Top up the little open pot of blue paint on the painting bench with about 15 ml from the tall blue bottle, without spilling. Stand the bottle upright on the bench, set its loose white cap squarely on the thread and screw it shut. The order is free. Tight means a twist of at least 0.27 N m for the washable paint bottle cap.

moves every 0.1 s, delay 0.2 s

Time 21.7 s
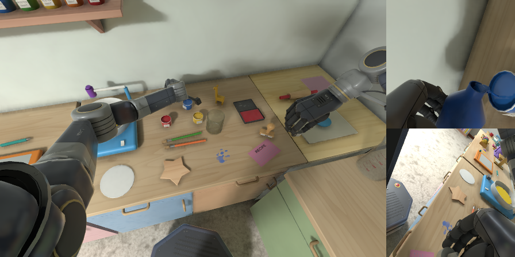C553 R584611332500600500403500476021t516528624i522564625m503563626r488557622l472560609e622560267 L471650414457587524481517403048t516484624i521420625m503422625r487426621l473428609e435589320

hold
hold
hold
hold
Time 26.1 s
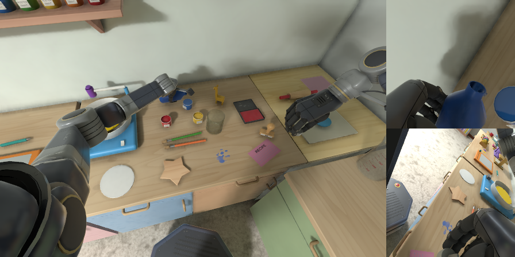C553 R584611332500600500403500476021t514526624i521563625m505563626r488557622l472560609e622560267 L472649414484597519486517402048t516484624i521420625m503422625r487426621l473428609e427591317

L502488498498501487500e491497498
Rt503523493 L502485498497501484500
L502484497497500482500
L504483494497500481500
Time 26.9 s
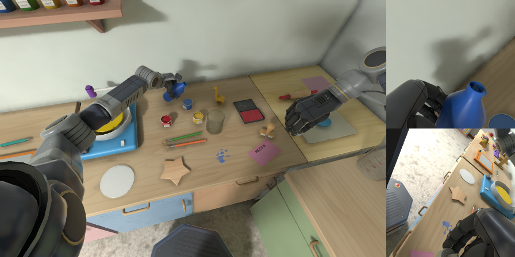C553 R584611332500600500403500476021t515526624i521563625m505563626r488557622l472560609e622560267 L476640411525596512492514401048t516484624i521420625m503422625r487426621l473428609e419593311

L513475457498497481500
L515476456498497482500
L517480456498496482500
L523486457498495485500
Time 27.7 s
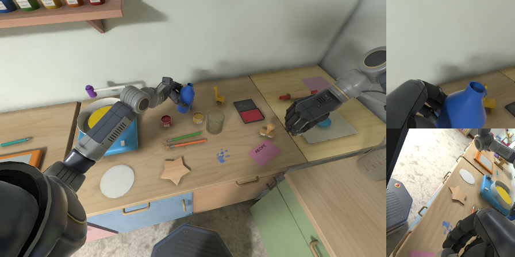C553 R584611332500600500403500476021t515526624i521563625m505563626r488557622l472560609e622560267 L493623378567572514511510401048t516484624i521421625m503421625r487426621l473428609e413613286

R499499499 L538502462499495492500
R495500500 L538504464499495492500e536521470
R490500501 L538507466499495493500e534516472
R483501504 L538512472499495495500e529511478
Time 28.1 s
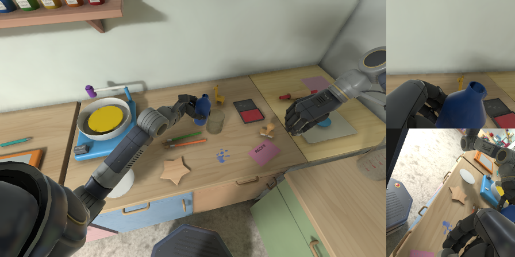C553 R584611332500600500403500476021t515526624i521563625m505563626r488557622l472560609e621560268 L511623360576562520521506402048t516484624i521421625m503421625r487426621l473428609e431628270

R476502506 L538517477500496497500e522506488
R470503508t503523493 L537522482500497499500
R467503509 L536524485500497500500
R466503509e489503517 L533525487501497500500
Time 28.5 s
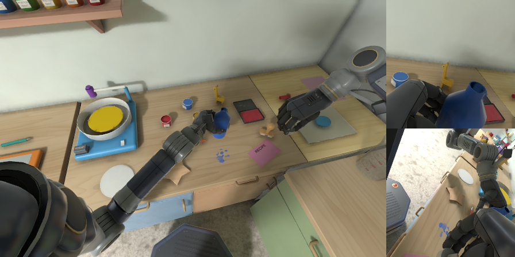C553 R577612334500600500403500476021t515526624i521563625m505563626r488557622l472560609e620561271 L527628350578557524528503404048t516484624i521421625m503421625r487426621l473428609e440632263

R467504508e489500516 L529525489
R469505508e488503516 L521524492500499500500
R472507507e488503516 L513523495
R475509506 L507519497
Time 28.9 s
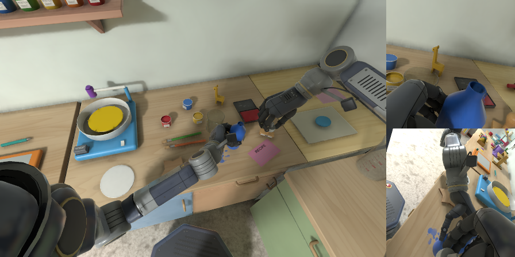C553 R563614338500600500403500476021t517526624i521563625m505562626r488557622l472560609e615562277 L542640344577557528531504405048t516484624i521421625m503421625r487426621l473428609e444631268

R479510506 L503514498
R483511505 L500508499
R486510503 L499505498
R490507502
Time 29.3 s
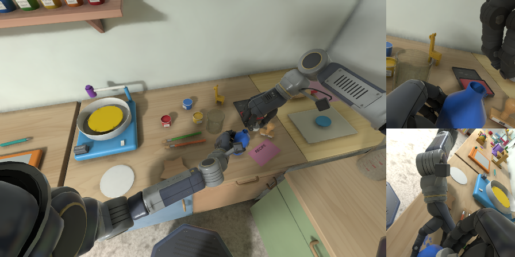C553 R552618342500600500403500476021t517526624i521563625m505562626r488557622l472560609e610564283 L547649343577557528532504405048t516484624i521421625m503421625r487426621l473428609e445631270

R494504501
R497501500
hold
hold
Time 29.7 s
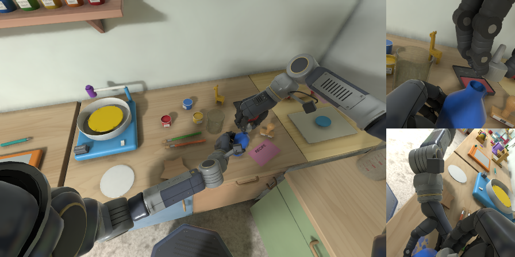C553 R548622343500600500403500476021t517526624i521563625m505562626r488557622l472560609e608566286 L547650343577557528532503405048t516484624i521420625m503421625r487426621l473428609e445631270

hold
hold
Rt500523493
hold
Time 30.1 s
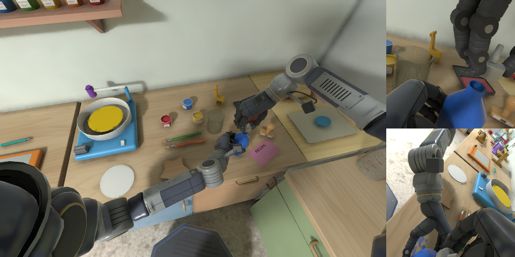C553 R548622343500600500403500476021t517526624i521563625m505562626r488557622l472560609e608566286 L547650343577557528532503405048t517484624i521420625m503421625r487426621l473428609e445631270

hold
R499501499
R498503499501500500500
R498506499503500500500 Lt500464489i500522496m501514497r500504500
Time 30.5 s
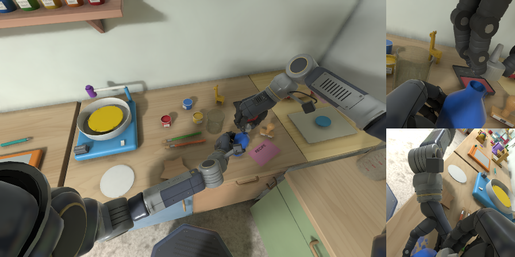C553 R548622343500600500403500476021t516526624i521563625m505562626r488557622l472560609e608566286 L547650343577557528532503405048t517484624i521420625m503421625r487426621l473428609e445631270

R499508499504500501500
R499509498
R499508498e500503499
R499507499501500500500e499501501
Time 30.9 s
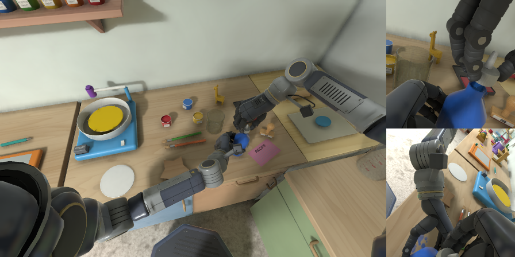C553 R548624343499600504403500476021t516526624i521563625m505562626r488557622l472560609e609568285 L547650343577557528532503405048t516484624i521420625m504421626r487426622l473428609e445631270

R499506499
R499505499
R499503499
hold
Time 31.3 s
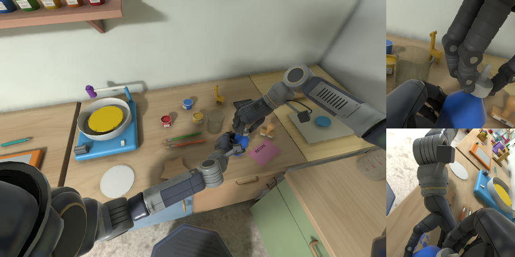C553 R548628343499600505403500476021t516526624i521563625m505562626r488557622l472560609e609569284 L547650343577557528532503405048t516484624i521420625m504421626r487426622l473428609e445631270

Rt501526491i499487495m500490495 Lr501505499
R499501500t502529489i499485494m500489494
Rt502532487i499483493m500488494
Ri500483494
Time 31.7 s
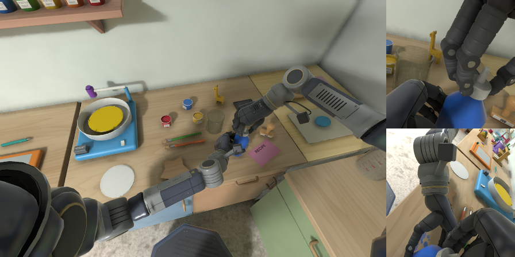C552 R548629343499600505403500476021t516527624i521563625m505562625r488557622l472560609e609570284 L547650343577557528532503405048t516484624i521420625m504421626r487426622l473428609e445631270

Rt502531488
hold
hold
hold
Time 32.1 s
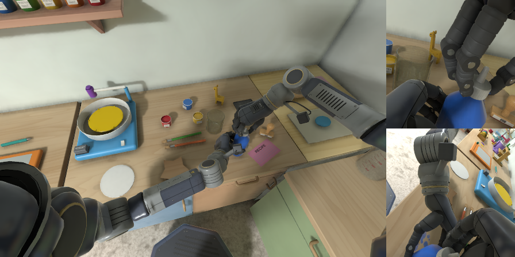C552 R548629343499600505403500476020t516528624i522563625m504562625r488557622l472560609e609570284 L547650343577557528532503405048t517484624i521420625m504421626r488426622l473428609e445631270

hold
hold
hold
hold
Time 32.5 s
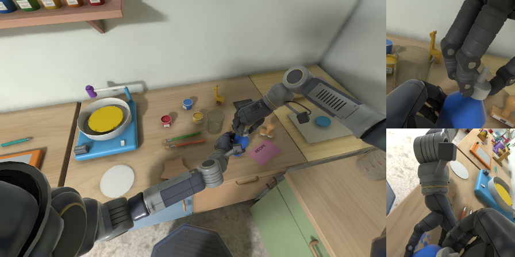C552 R548629343499600505403500476020t516528624i522563625m504562625r488557622l472560609e609570284 L547650343577557528532503405048t517484624i521420625m504421626r488426622l473428609e445631270

R499501499500506500500
R499501499500512500500t502538483i498478491m501486493
R498501499500521500500t503540481m501485493e512498486
R498501500500529500500i498477491
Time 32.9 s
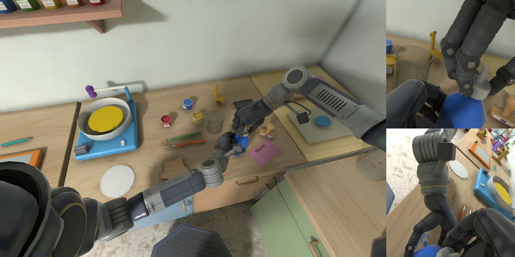C553 R548629343499600505402500480020t516528624i522563625m504562625r488557622l472560609e610570283 L547650343577557528532503405048t516484624i521420625m504421626r488426622l473428609e445631270

R498501500500534500500
R499501500500535500500e514485483
R499501500500533500500
R498501500501531500500
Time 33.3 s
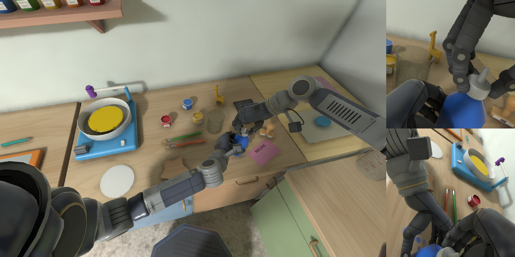C552 R547629343501600504402501519020t515528624i523562625m504563625r488557622l472560609e615568276 L547650343577557528532503405048t517484624i521420625m504421626r488426622l473428609e445631270

R499501500501528500500
R499501500500524500500e498472503
R499500500500522500500
R499501500500521500500
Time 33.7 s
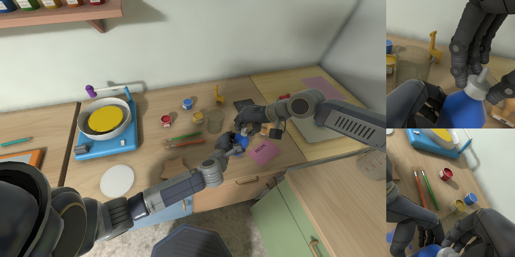C552 R547629344503600504421500561019t515528624i523562625m504563625r488557622l472560609e619558273 L547650343577557528532503405048t516484624i521420625m504421626r488426622l473428609e445631270

R499501500500521500500
R500501500500521500500t506540481i497478490
R499501500500524500500 Lt499464490
R500501500500527499500
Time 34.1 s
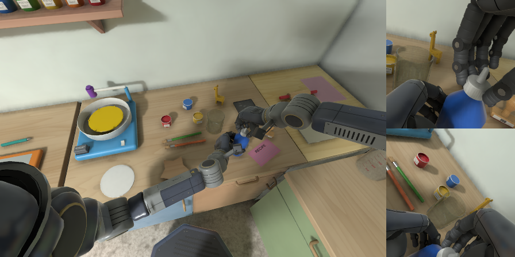C552 R547629344504600502444500583020t515528624i523562625m504563625r488557622l472560609e617549275 L547650343577557528532503405048t516484624i521420625m504421626r488426622l473428609e445631270

R500501500500531499500e490513515
R500501500500535500500
R500501501500537500500e481512524
R500501500500538499500
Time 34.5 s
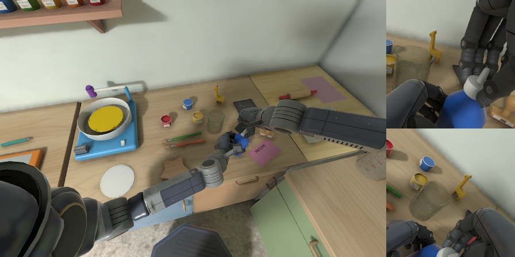C552 R547629344505600501480500598020t516528624i521563625m504563625r488557622l472560609e614553279 L547650343577557528532503405048t516484624i521420625m504422626r488426622l473428609e445631270

R501501500500538499500
R501501500500538500500e473510525
R501501500500538500500
R501500499500538499500
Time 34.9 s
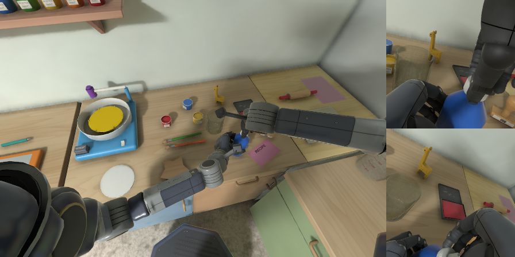C553 R548630344504600498535500594020t516528624i521563625m504563625r488557622l472560609e606559289 L547651343577557528532503405048t516484624i521421625m504422626r488426622l473428609e446631270

R501500499499536499500e473513518
R501501499499533499500
R500501499500525500500e482507510
R500500498500516500500e488498507
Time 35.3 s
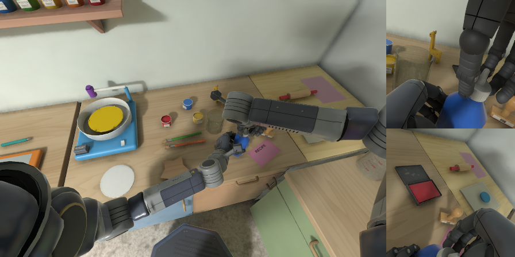C553 R548629344502600496579500561020t516528624i521563625m504563625r488557622l472560609e595563297 L547650343577557528531503405048t516484624i521421625m504422626r488426622l473428609e446631270

R500500498500508500500
Rt504537483i499478491
Rt503530488i499482493m501487494
Rt503534486i499480492m501486494
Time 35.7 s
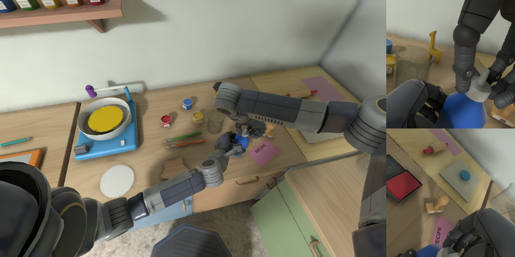C553 R548629344501600496593500537020t516528624i521563625m504563625r488557622l472560609e589564300 L547650343577557528531503405048t516484625i521421625m504422626r488426622l473428609e446631270

Rt504538483i498477491m501485493
Rt504540481i498476490m501484493
hold
Rt503539481i503476490
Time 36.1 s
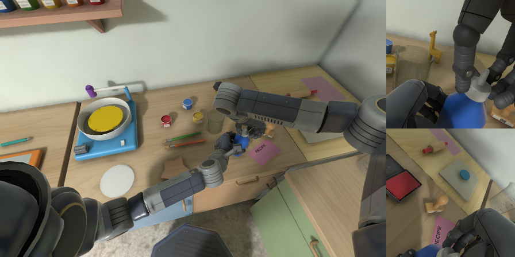C553 R548629344501600496593500537020t516528624i520563625m504563625r488557622l472560609e589564300 L547650343577557528531503405048t516484625i521421625m504422626r488426622l473428609e446631270

Rt501539481
hold
Rt497535485i501477491m502487494
R500500500
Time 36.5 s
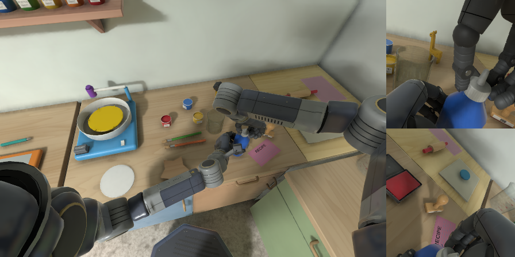C553 R548629344501600496593500537019t520529624i519564625m503562625r488557622l472560609e589564300 L547650343577557528532503405048t516484625i521421625m504422626r488427622l473428609e445631270

Rt496529489i500480493m502488495
Rt498533486i499479492m501486494
Rt500538483i499477491m501485493
Rt502540481i499476490
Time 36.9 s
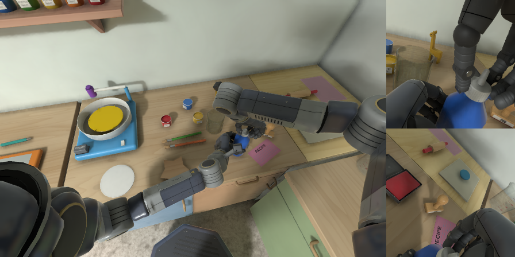C553 R548629344501600496593500537020t517528624i521563625m504563625r488557622l472560609e589564300 L547650343577557528532503405048t516484625i521421625m504422626r488427622l473428609e446631270

Rm501484492
hold
Ri503476490
hold
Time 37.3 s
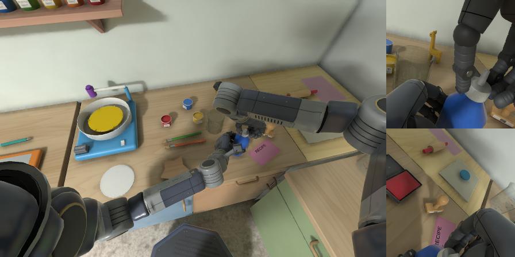C553 R548629344501600496593500537020t515528624i517564625m504563625r488557622l472560609e589564300 L547650343577557528532503405048t516484625i521421625m504422626r488427622l473428609e446631270

hold
hold
hold
hold
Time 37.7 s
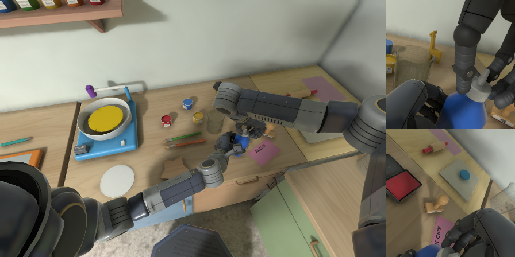C553 R548629344501600496593500537019t514528624i524562625m504563625r488557622l472560609e589564300 L547650343577557528532503405048t516484625i521421625m504422626r488427622l473428609e446631270

hold
hold
hold
hold
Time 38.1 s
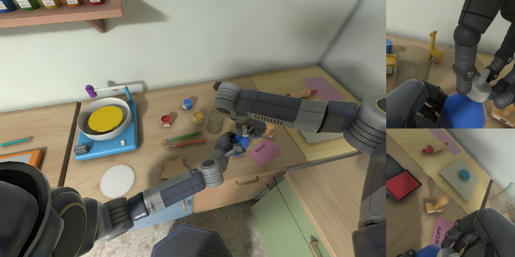C553 R548629344501600496593500537019t514528624i524562625m504563625r488557622l472560609e589564300 L547650343577557528532503405048t516484625i521421625m504422626r488427622l473428609e446631270

Rt502521493i497489496m501491496
Rt501500500i500499500m500499500
Rt500499500i501501500m500501500r500502500l500502500
Rt500498500i501503500m500503500r500503500l500503500
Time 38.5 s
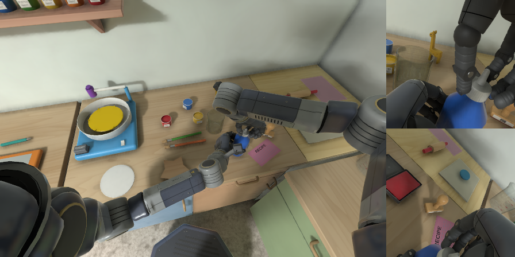C553 R548629344501600496593500537020t514528624i523562625m504563625r488557622l472560609e589564300 L547650343577557528532503405048t516484625i521421625m504422626r488427622l473428609e446631270

Rt500498500i501504500m500504500r500505500l500505500
Rt500494500i500508500m500508500r500510500l499512500
Rt501491500i498510500m500510500r500515500l499515500
Rt501494500m500507500r500513500l500512500
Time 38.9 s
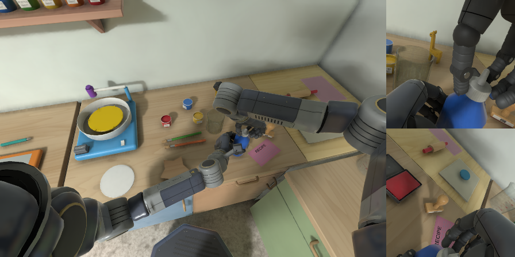C553 R548629344501600496593500537028t514524624i524566625m504567626r488562622l472564609e589564300 L547650343577557528532503405048t516484625i521421625m504422626r488427622l473428609e446631270

Rt501498500i498504500l501506500
hold
Ri499501500
R499499499501498500500
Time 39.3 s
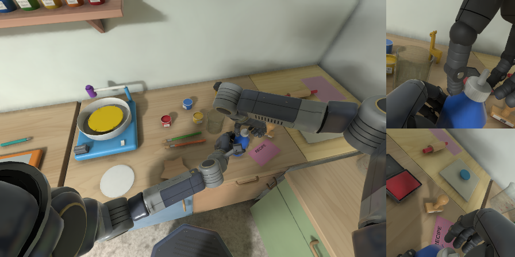C553 R548629344501600496593500537043t515517624i522575625m504576626r488576622l472578610e589564300 L547650343577557528532503405048t516484625i521421625m504422626r488427622l473428609e446631270

R499499499502491501500
R499499498503482501500e515492492
R499499498503472501500
R499499498502464501500
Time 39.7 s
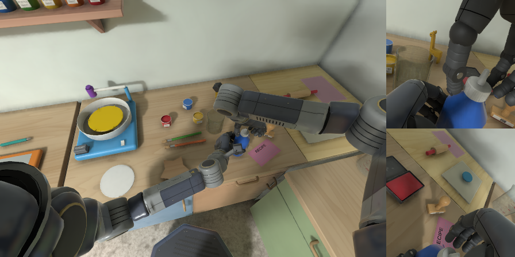C553 R548629344501600497590500543043t515517624i521576625m504576626r488576622l472579610e591563299 L547650343577557527532503405048t516484625i521421625m504422626r488427622l473428609e446631270

R500499498500460501500e530487478
R500499499500459500500
R500500499500459500500e528489473
R499500498500459500500e525487473
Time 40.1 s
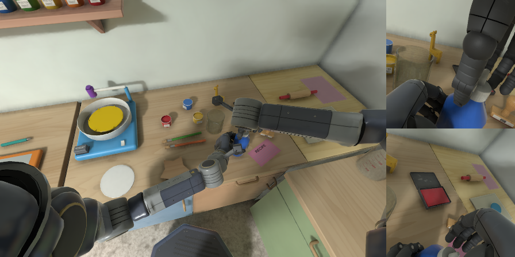C553 R547629344500600500558500581043t515517624i521576625m504576626r488576622l472579610e602559292 L547650343577557528532503405048t516484625i521421625m504422626r488427622l473428609e445631270

R499499498500460500500
R500499499500461501500e518485476
R500500499500465501500
R500499499500469500500
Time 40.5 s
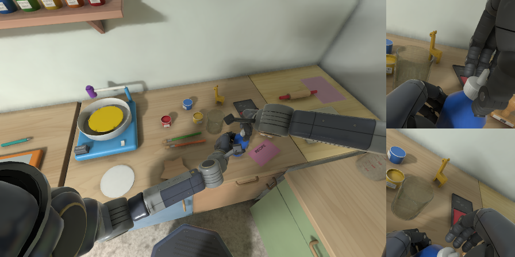C553 R547630343501600500499500600043t515517624i521576625m504576626r488576622l472579610e613553281 L547651343577557528532503405048t516484625i521421625m504422626r488427622l473428609e445631270

R500499500500473500500
R500499500500477501500
R500499500501478500500
R500499499501478500500
